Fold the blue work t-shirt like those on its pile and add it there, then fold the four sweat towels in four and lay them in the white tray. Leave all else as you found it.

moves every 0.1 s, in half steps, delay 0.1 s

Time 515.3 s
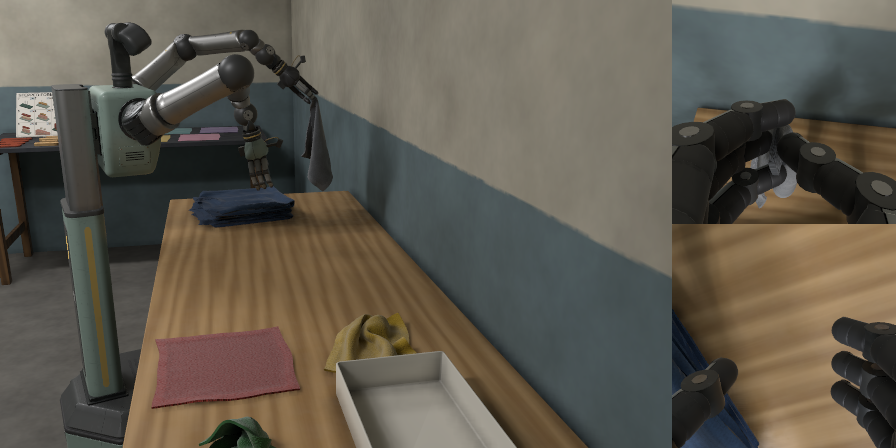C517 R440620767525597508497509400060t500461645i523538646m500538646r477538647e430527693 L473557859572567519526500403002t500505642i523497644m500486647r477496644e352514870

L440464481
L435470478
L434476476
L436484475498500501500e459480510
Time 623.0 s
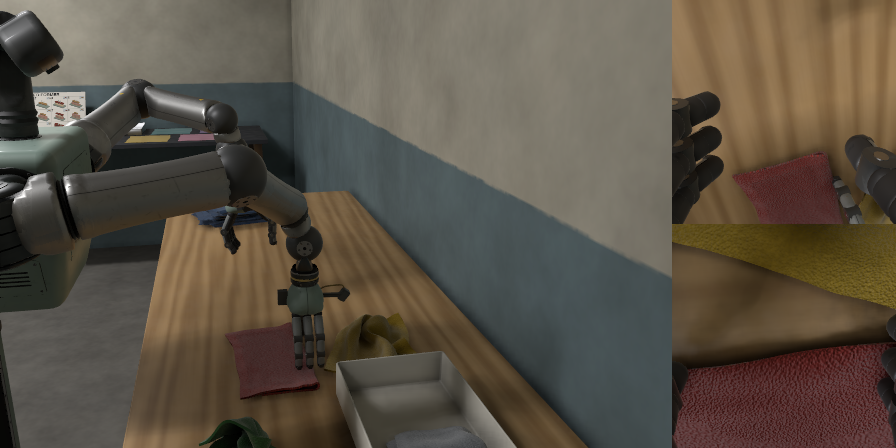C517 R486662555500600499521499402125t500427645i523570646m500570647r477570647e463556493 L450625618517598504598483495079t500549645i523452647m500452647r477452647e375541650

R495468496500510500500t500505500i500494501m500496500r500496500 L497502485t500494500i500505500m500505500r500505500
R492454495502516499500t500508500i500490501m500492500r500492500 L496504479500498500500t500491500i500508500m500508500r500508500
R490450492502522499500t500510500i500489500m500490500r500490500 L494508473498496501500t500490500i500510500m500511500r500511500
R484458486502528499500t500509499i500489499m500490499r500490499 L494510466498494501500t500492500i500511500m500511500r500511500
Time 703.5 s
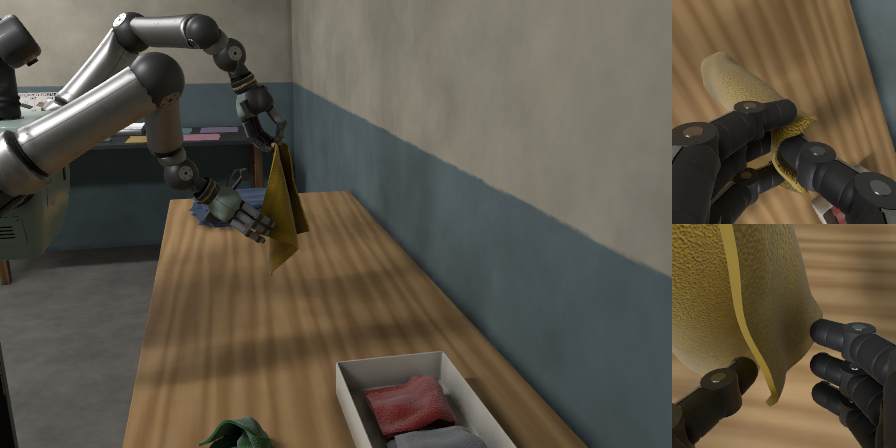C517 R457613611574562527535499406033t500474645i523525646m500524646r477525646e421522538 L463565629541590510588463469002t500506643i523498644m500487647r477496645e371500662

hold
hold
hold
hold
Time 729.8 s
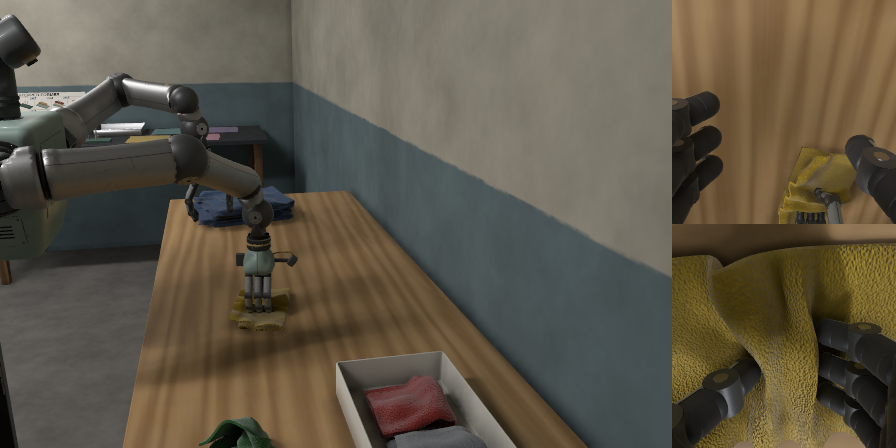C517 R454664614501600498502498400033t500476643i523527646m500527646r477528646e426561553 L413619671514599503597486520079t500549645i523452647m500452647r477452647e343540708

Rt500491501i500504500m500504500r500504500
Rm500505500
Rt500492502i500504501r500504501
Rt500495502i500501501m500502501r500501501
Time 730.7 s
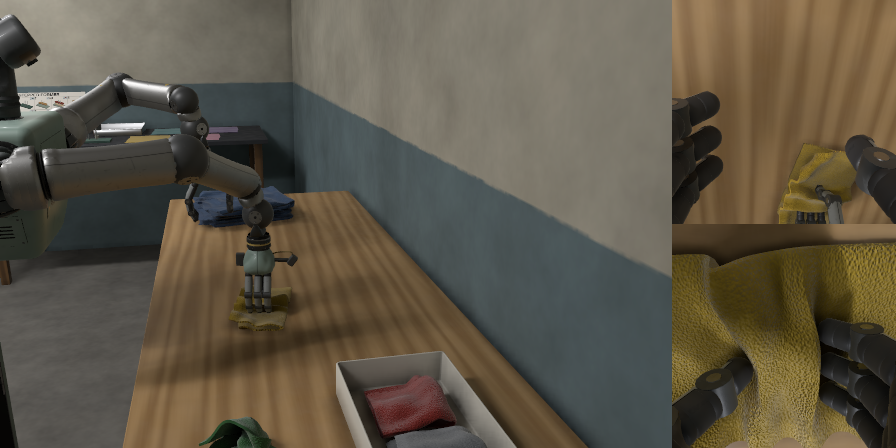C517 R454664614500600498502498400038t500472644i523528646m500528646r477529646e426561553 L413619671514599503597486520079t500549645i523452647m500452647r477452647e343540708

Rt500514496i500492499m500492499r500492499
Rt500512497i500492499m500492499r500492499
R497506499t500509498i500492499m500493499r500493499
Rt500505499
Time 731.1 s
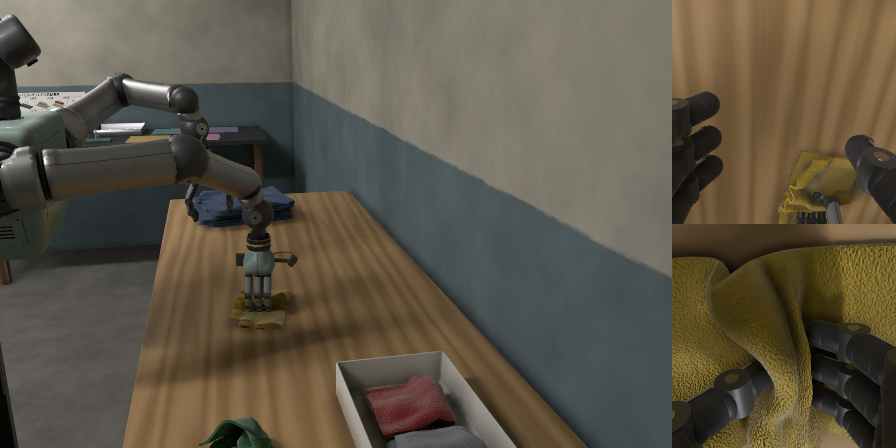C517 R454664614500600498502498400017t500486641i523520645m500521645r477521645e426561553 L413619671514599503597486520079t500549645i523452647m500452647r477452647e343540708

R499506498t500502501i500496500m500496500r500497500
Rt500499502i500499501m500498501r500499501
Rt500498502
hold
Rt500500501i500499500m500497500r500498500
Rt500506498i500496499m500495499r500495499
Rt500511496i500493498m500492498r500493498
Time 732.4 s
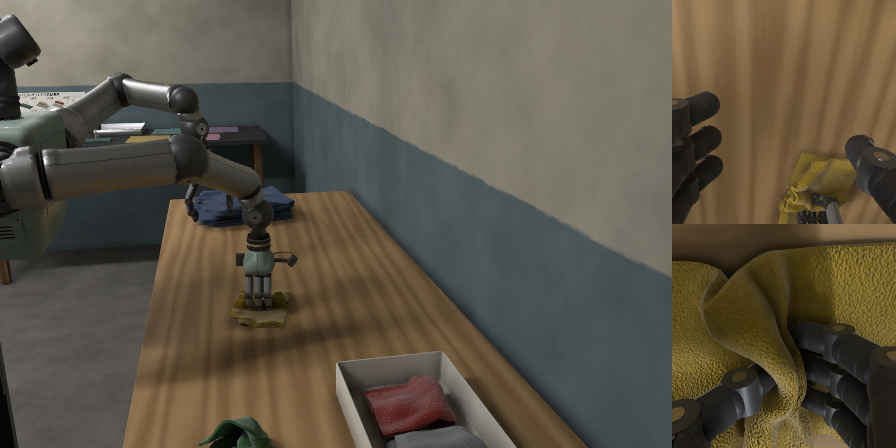C517 R454664614501600498502498400011t500488642i523513645m500517646r477513645e426561553 L413619671514599503597486520079t500549645i523452647m500452647r477452647e343540708

Rt500511496
hold
R499498498500500500500i500495499
R499492498t500511495r500495498
R497486499i500494498m500490497r500495498
R497468499t500511495i500494498r500495498
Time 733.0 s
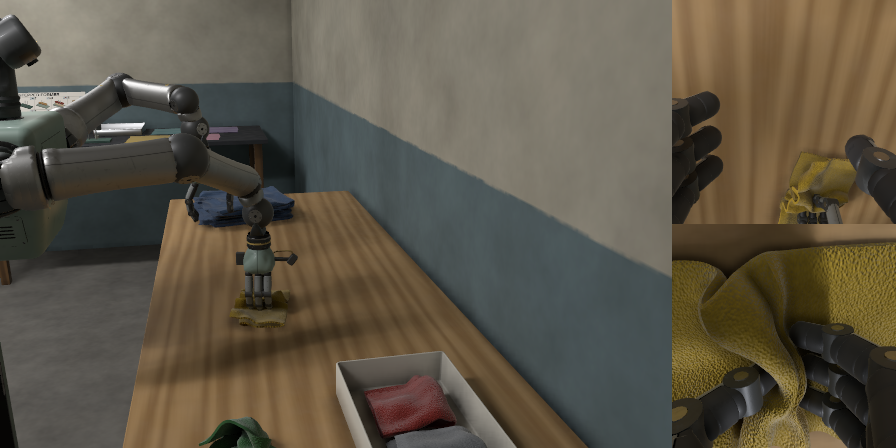C517 R454663614500600497502497400010t500489643i523512645m500517646r477512645e426561553 L414620671514599503597486520079t500549645i523452647m500452647r477452647e343540708

R498450497501502502500
R500434496503506501500
R498424497503512498500
R498416494502518496500
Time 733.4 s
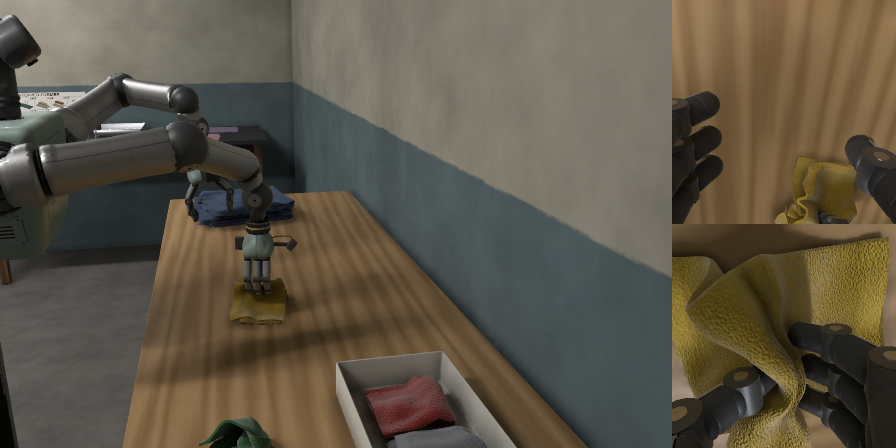C517 R454651614500600499499499400010t500489643i523512645m500517646r477512645e427554551 L414619671514599503597486520079t500549645i523452647m500452647r477452647e343540708

R496416493503520498500
R497428492503522498500m500490497e497452481
R497442492501524497500r500496499e493456485
R496454491501524497500e494464487
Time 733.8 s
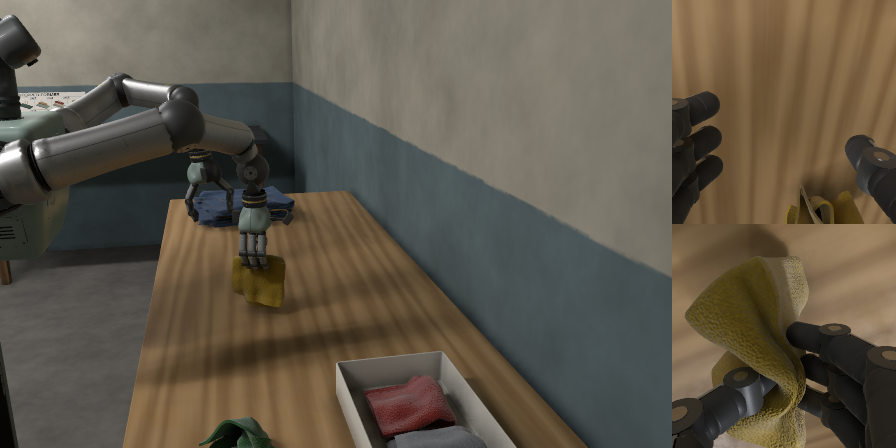C517 R454634613503600501483501401010t500489643i523511645m500516646r477511645e427544545 L414619671514599503597486520079t500549645i523452647m500452647r477452647e343540708

R496462491502526499500t500512495r500496499e495468484
R498468489502528499500i500496499m500490497e494470487
R499472487502528499500r500496499e496476486
R499474487503528498500i500495499m500489497e497478485
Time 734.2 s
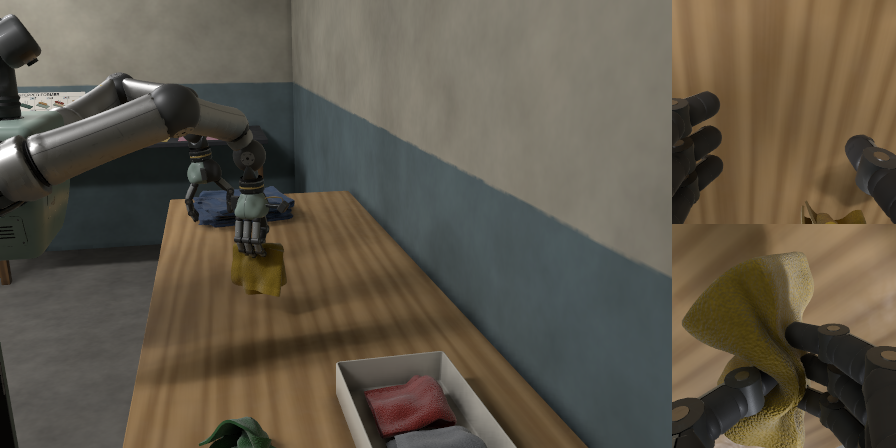C517 R453626611505600501464503407009t500490643i523510645m500517646r477511645e426536542 L414619671514599503597486520079t500549645i523452647m500452647r477452647e343540708

R499476487503528498500r500495499e496476486
R497478485502528499500e496480486
R496480483501528497500t500512494m500488496
R497482485501528497500i500496498
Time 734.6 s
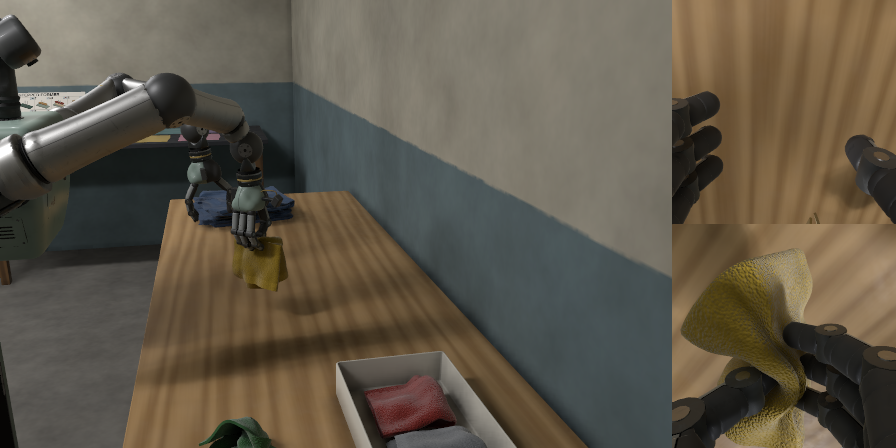C517 R453621608506600502445505416008t500490643i523509645m500516647r477510645e425531539 L413620671514599503597486520079t500549645i523452647m500452647r477452647e343540708

R499482484503528498500r500496498e499486484
R498482482502528499500e495478484
R495484482502526499500i500496499e498484482
R495486482503526501500t500512495e501490480
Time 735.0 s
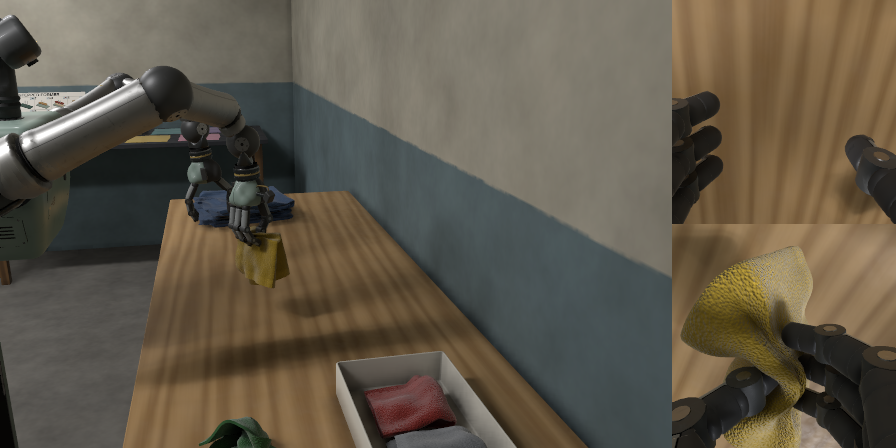C517 R453617605508600502429507430007t500491643i523508644m500515647r477508644e425528535 L414619671514599503597486520079t500549645i523452647m500452647r477452647e343540708

R497484481503528501500e497486481
R496484479502528499500e494480483
R493486478502528499500r500496499e497484481
R495488477503528501500m500488496
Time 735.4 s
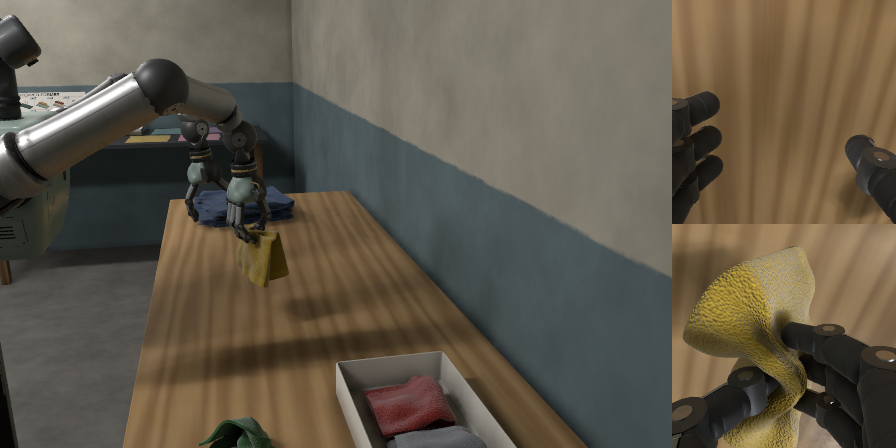C517 R452614601509600502416509446006t500492643i523508645m500515647r477508644e424524531 L414619671514599503597486520079t500549645i523452647m500452647r477452647e343540708

R495490477503528501500
R494490476503528501500t500512495i500496499
R494490476502526499500e496488476
R495492477502522499500t500512494e491480482
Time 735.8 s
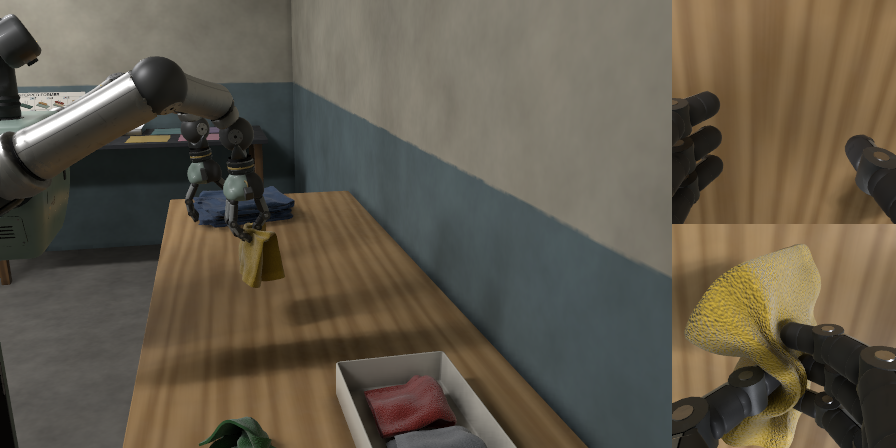C517 R451612596509600502407509465005t500492643i523507645m500515647r477507645e425523526 L414620671514599503597486520079t500549645i523452647m500452647r477452647e343540708

R495494482503520501500i500495498m500488496r500496499e493486485
R496496486503516501500
R497498488500510500500
R497498492500506500500t500512494m500487496r500496498
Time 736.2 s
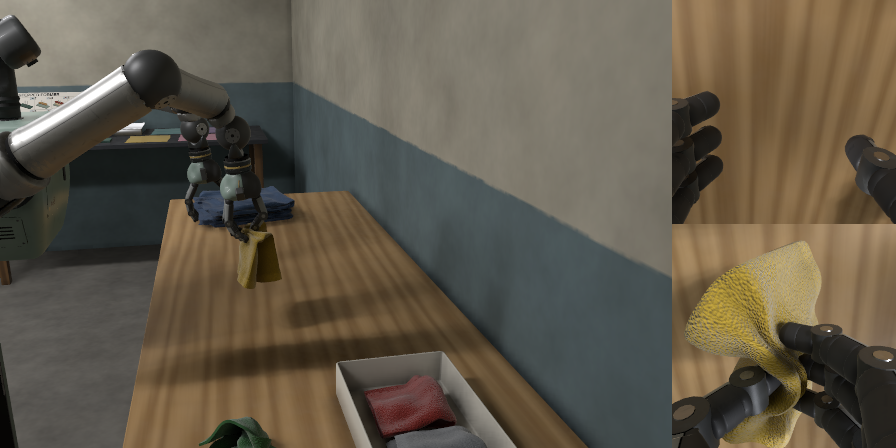C517 R451611593510600503403510478005t500492643i523506645m500515647r477507645e424520522 L414619671514599503597486520079t500549645i523452647m500452647r477452647e343540708

hold
hold
hold
hold
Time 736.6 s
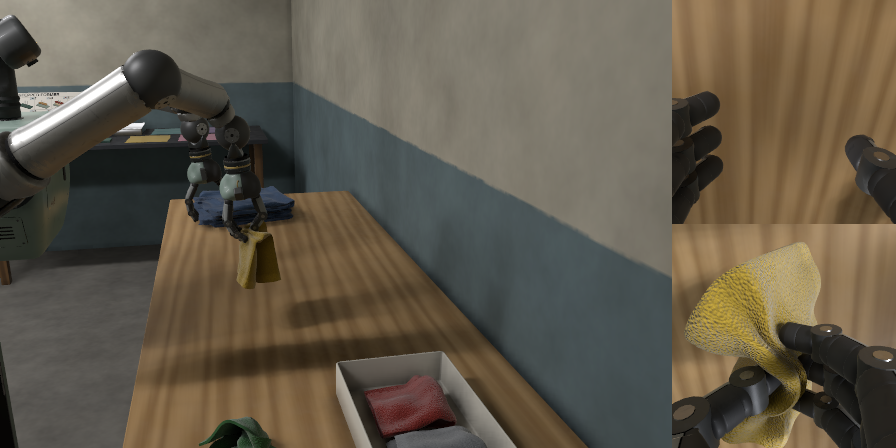C517 R451610592510600502403510480005t500492643i523506645m500515647r477507645e424520521 L414619671514599503597486520079t500549645i523452647m500452647r477452647e343540708

hold
hold
hold
hold
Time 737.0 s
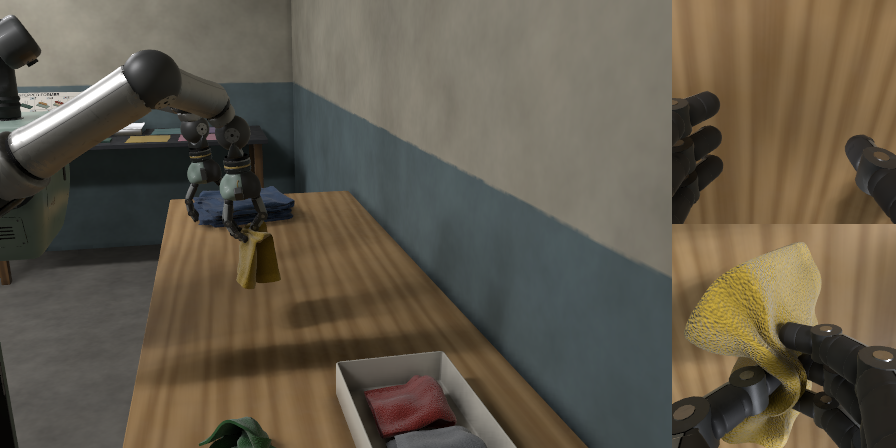C517 R451610592509600502403510479005t500492643i523506645m500515647r477507645e424520521 L414619671514599503597486520079t500549645i523452647m500452647r477452647e343540708

hold
hold
hold
hold
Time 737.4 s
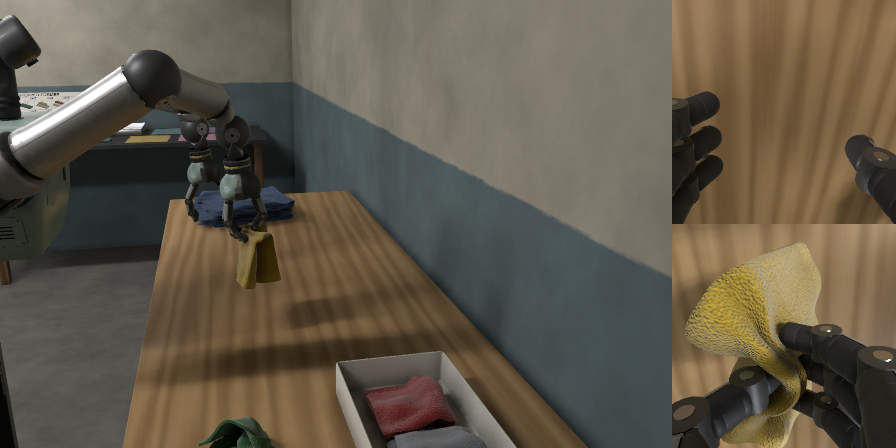C517 R451610592509600502403510479005t500492643i523506645m500515647r477507645e424520521 L414619671514599503597486520079t500549645i523452647m500452647r477452647e343540708

hold
hold
L502500496496500500500t500496500i500502500m500502500r500502500
L506498494491502501500t500493500i500505500m500506500r500505500
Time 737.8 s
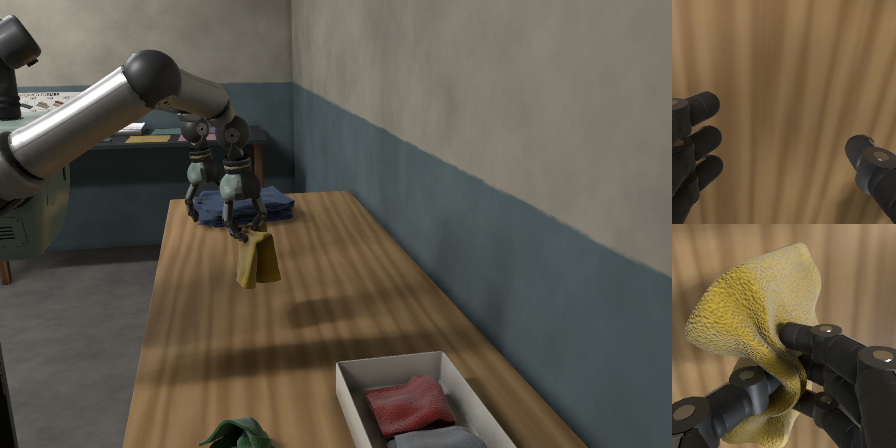C517 R451610592509600502403510479005t500492643i523506645m500515647r477507645e424520521 L414619671514599502597486520079t500549645i523452647m500452647r477452647e343540708

L509498492486504500500t500490500i500509500m500509500r500509500
L513498487481504500500t500490500i500511500m500511500r500510500
L519498481477504501500t500492500i500511500m500511500r500511500
L523498476474506500500t500491500i500512500m500511500r500512500
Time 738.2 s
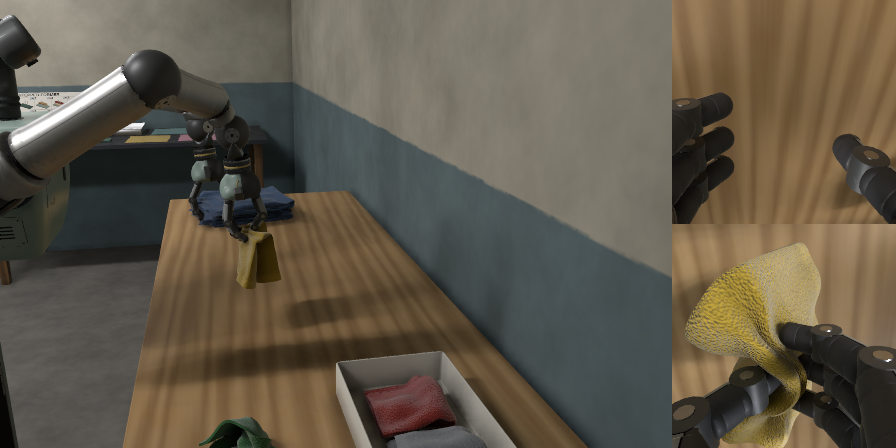C517 R451610592510600502403510479005t500492643i523506645m500515647r477507645e424520521 L416619669513599490598489519060t500540645i523462647m500462647r477461647e342542709

R499500498 L523498473471506500500t500490500i500511500m500510500r500511500
L524496470468506499500t500495500i500506500m500506500r500506500
L524498468469506501500t500494499i500504499m500504499r500504499
L525500465471506500500t500497499i500503499r500503499
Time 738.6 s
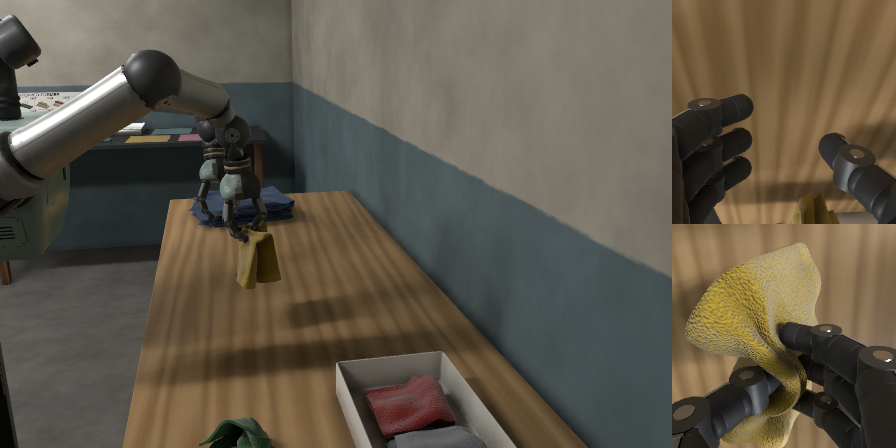C517 R451610592510600502403510479005t500492643i523506645m500515647r477507645e424520521 L422619662512594468598493517042t500532645i523472647m500472647r477472647e343545710

L528500463471506500500t500492498i500505499m500504499r500505499
L527500461471506500500t500498500i500501500m500501500r500501500
L526502459471506500500t500496500i500502500m500502500r500502500e523506495
L528504458469506501500t500501501i500498501m500499501r500499501
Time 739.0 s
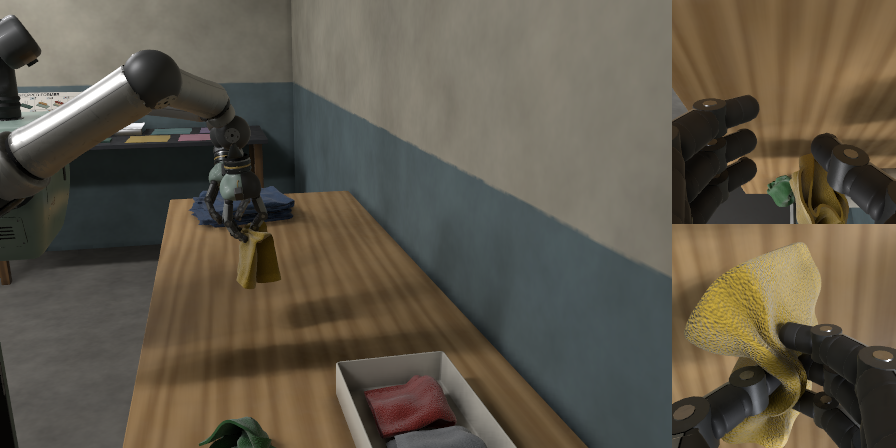C517 R451610592510600502403510479005t500492643i523506645m500515647r477507645e424520521 L428619654509585448599497513034t500527644i523476646m500475646r477475646e347548709

L527504454468506499500i500498500r500499500
L527504449470506498500m500499500
L523506444471506500500
L525508439471508500500
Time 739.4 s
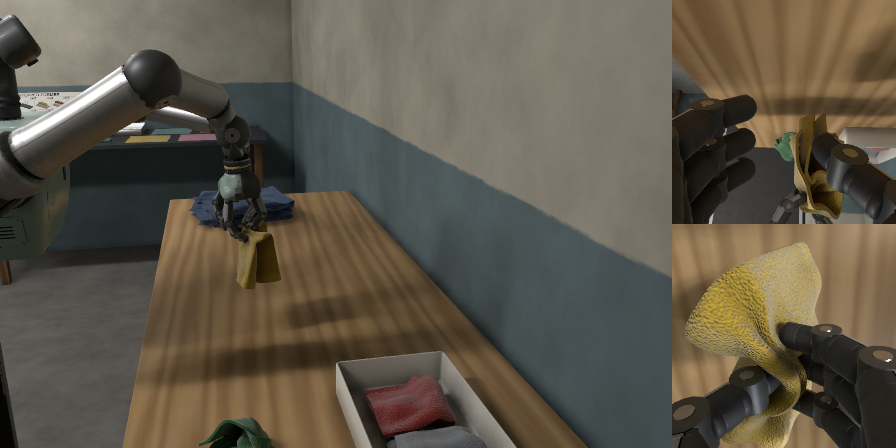C517 R451610592510600502403510479005t500492643i523506645m500515647r477507645e424520521 L434619643506571429600500508035t500527645i523474646m500474647r477475646e353551708

L524510434470506498500
L524510430470506498500
L519510438476506499500
L516508447480504499500
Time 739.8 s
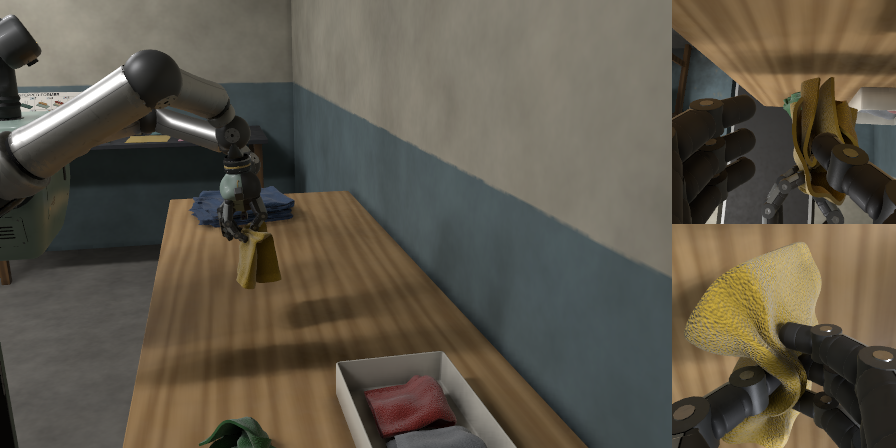C517 R451610592510600502403510479005t500492643i523506645m500515647r477507645e424520521 L440621629502554416600501502035t500527645i523474646m500474646r477474646e361559706

L511506457483502499500
L508504471487502499500
L504502483
hold
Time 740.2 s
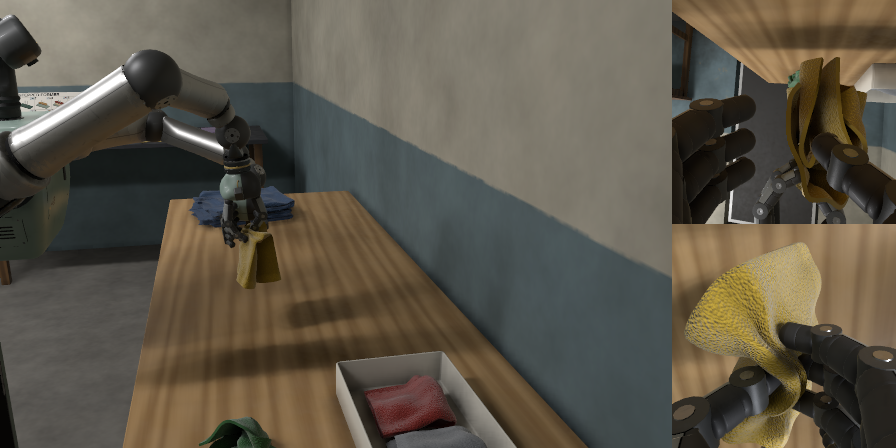C517 R451610592510600502403510479005t500492643i523506645m500515647r477507645e424520521 L443622621500544410600500500035t500527645i523474646m500474646r477474646e366565703

hold
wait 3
L498502497
hold
hold
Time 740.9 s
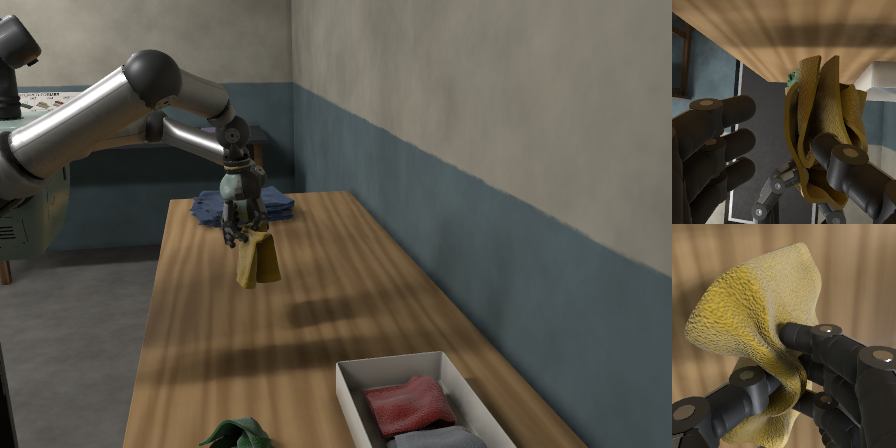C517 R451610592509600502403510479005t500492643i523506645m500515647r477507645e424520521 L443622620500544410600500500035t500527645i523474646m500474646r477474646e366565703

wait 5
L495502496t500498500i500501500m500501500r500501500
L494504494500502500500
L492508491t500493498i500503499m500503499r500503499
L490510488500502500500t500499500i500502500m500502500r500501500
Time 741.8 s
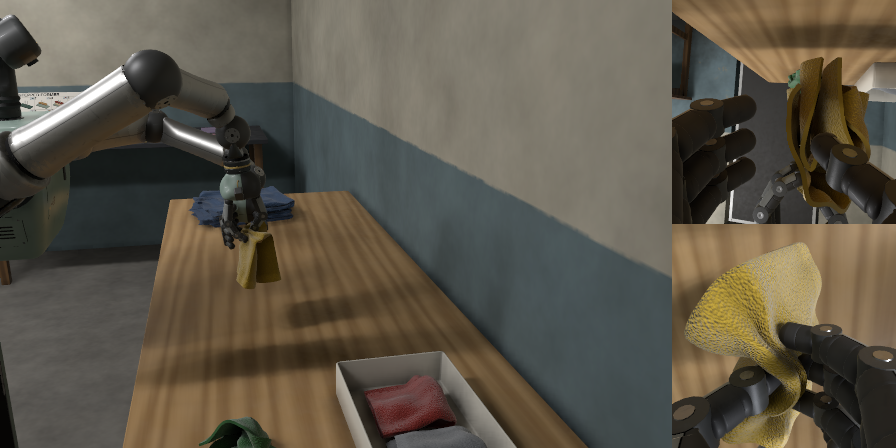C517 R451610592509600502403510479005t500492643i523506645m500515647r477507645e424520521 L442623620499544410600500499034t500526645i523474646m500475646r477475646e366565703

L487512484500502500500
L488512482500504500500t500502501
L491512479
L492512477500502500500
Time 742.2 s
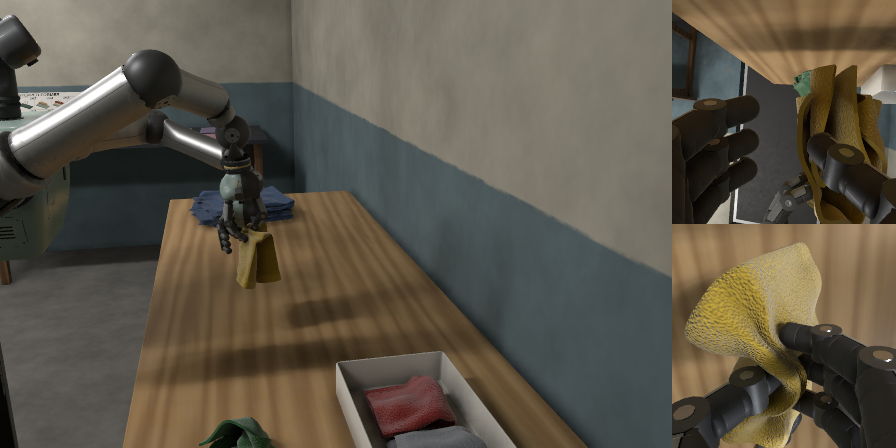C517 R451610592509600502403510479005t500492643i523506645m500515647r477507645e424520521 L440625617497544410600500497030t500525645i523476646m500476646r477476646e367567703

L494510476
L495508474
L495508474
L495508474
